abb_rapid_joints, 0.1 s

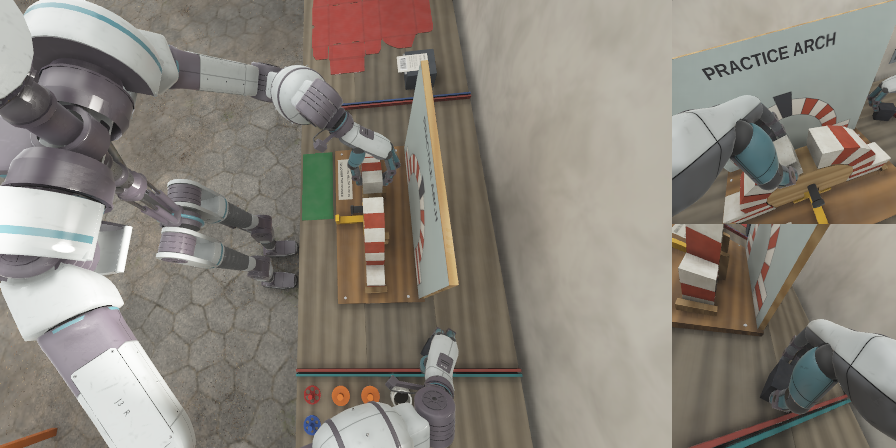R joints 77 58 -92 72 120 -43 -62, 720 -415 71, 1 0 -100, 55 83 0, 49, tips 22 21 153, 30 90 155, 6 90 154. L joints 38 30 -35 127 30 -90 59, 578 37 259, 1 -34 -94, -100 0 0, 48, tips 22 -20 153, 30 -89 155, 5 -89 155. Torso joints 563. Base. Camera 557 -330 1024, -10 30 -95, 99 -2 -11
T_ROB_R: MoveAbsJ [76.6,58.0,-92.4,72.4,120.4,-42.5,-62.3], vmax, fine, tool0;
T_ROB_R: g_MoveTo 48.6;
T_ROB_R: Set_thumb [22.5,20.8,153.2];
T_ROB_R: Set_index [29.6,89.6,154.5];
T_ROB_R: Set_middle [6.1,89.9,154.5];
T_ROB_L: MoveAbsJ [37.8,30.2,-34.5,127.4,29.8,-89.5,58.5], vmax, fine, tool0;
T_ROB_L: g_MoveTo 48.4;
T_ROB_L: Set_thumb [21.7,-20.2,153.3];
T_ROB_L: Set_index [29.7,-89.0,154.7];
T_ROB_L: Set_middle [5.4,-89.0,155.1];
Set_torso [562.7];
Set_base [0.0,0.0,0.0];

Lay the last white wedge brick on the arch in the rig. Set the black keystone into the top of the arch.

T_ROB_R: MoveAbsJ [76.6,58.0,-92.4,72.3,120.5,-42.5,-62.3], vmax, fine, tool0;
T_ROB_R: g_MoveTo 33.9;
T_ROB_R: Set_thumb [22.5,40.8,150.2];
T_ROB_R: Set_index [29.4,77.5,152.2];
T_ROB_R: Set_middle [5.6,82.9,152.6];
T_ROB_L: MoveAbsJ [37.7,30.4,-34.8,127.5,29.5,-89.3,58.2], vmax, fine, tool0;
T_ROB_L: g_MoveTo 33.9;
T_ROB_L: Set_thumb [23.0,-40.8,149.6];
T_ROB_L: Set_index [29.6,-77.5,152.7];
T_ROB_L: Set_middle [5.8,-80.7,152.7];
Set_base [0.1,0.1,0.0];
